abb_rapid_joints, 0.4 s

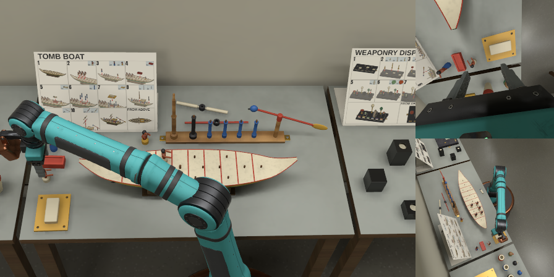R joints -53 9 79 0 92 -26, 471 548 199, 0 0 -100, -98 18 0, 70. Camera -588 331 1696, 57 -17 -81, -22 -97 5
MoveAbsJ [-53.3,8.7,79.3,-0.3,91.8,-26.5], vmax, fine, tool0;
g_MoveTo 70.0;

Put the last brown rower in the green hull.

MoveAbsJ [-53.7,9.3,79.2,-0.1,91.2,-26.1], vmax, fine, tool0;
